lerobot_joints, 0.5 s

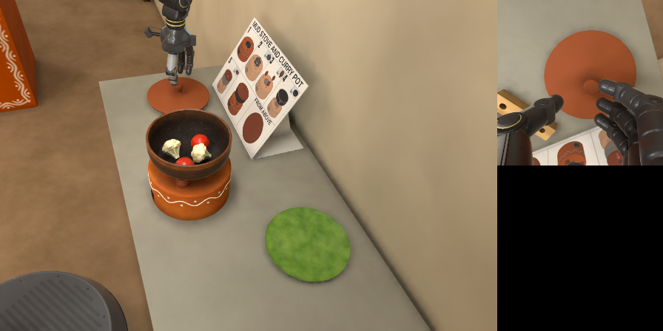R joints -7 68 -3 77 6 35 -26, 830 69 122, -1 1 -100, 90 44 -1, 50, tips 0 -38 176, 30 35 178, 0 35 178, -30 36 178. Torso joints 747. Base. Camera -23 -756 923, 60 34 -73, 58 -81 9
{"j1.pos": -6.8, "j2.pos": 68.1, "j3.pos": -3.1, "j4.pos": 77.5, "j5.pos": 6.0, "j6.pos": 35.4, "j7.pos": -25.5, "grip.pos": 33, "thumb_x.pos": 0.0, "thumb_y.pos": -37.7, "thumb_z.pos": 176.0, "index_x.pos": 30.3, "index_y.pos": 35.4, "index_z.pos": 178.0, "middle_x.pos": 0.0, "middle_y.pos": 35.3, "middle_z.pos": 178.2, "ring_x.pos": -30.3, "ring_y.pos": 35.6, "ring_z.pos": 178.3, "t1.pos": 747.2, "forward.pos": 0.0, "left.pos": 0.0, "turn_left.pos": 0.0}

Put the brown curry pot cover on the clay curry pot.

{"j1.pos": -8.5, "j2.pos": 70.8, "j3.pos": -3.8, "j4.pos": 73.1, "j5.pos": 5.8, "j6.pos": 36.1, "j7.pos": -23.7, "grip.pos": 32, "thumb_x.pos": 0.0, "thumb_y.pos": -37.6, "thumb_z.pos": 176.1, "index_x.pos": 30.3, "index_y.pos": 35.0, "index_z.pos": 177.9, "middle_x.pos": 0.0, "middle_y.pos": 36.0, "middle_z.pos": 177.7, "ring_x.pos": -30.3, "ring_y.pos": 34.9, "ring_z.pos": 177.8, "t1.pos": 747.2, "forward.pos": 0.1, "left.pos": 0.0, "turn_left.pos": 0.0}
